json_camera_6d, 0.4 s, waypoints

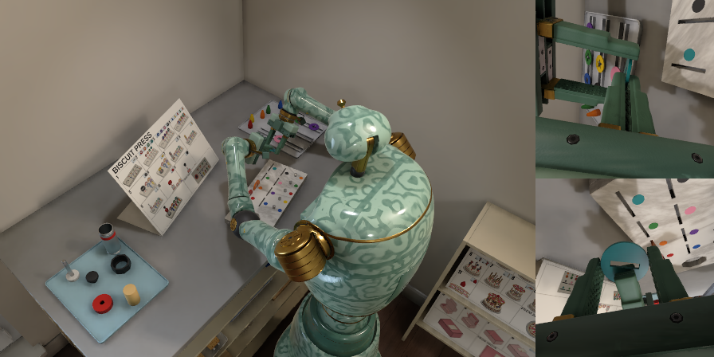R 18 -119 1623, -42 85 32, 71 53 -47, 45. L 3 -114 1610, 57 -5 82, -41 85 34, 2. Base. Camera 1215, 2 -68 -73
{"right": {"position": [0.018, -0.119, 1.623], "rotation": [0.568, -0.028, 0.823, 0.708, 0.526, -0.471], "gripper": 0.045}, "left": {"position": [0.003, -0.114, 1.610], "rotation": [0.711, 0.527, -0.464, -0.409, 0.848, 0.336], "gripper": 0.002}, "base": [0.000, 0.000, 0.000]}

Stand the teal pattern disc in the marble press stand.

{"right": {"position": [0.018, -0.118, 1.622], "rotation": [0.568, -0.028, 0.823, 0.709, 0.526, -0.471], "gripper": 0.060}, "left": {"position": [0.003, -0.114, 1.609], "rotation": [0.712, 0.528, -0.464, -0.409, 0.848, 0.337], "gripper": 0.000}, "base": [0.000, 0.000, 0.000]}
